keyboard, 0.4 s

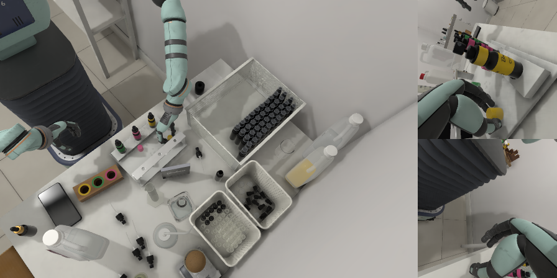R -359 837 326, 29 95 -12, 19 6 98, 38, tips 13 14 105, 20 64 106, 5 65 105. L -56 900 379, 26 94 -22, 64 0 76, 20, tips 13 -24 105, 20 -56 105, 6 -56 105. Base. Camera 928, 9 92 38, 100 -9 0

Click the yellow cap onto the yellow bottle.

L> x20 thumb 0 -3 0 index 0 5 0 middle 0 2 0
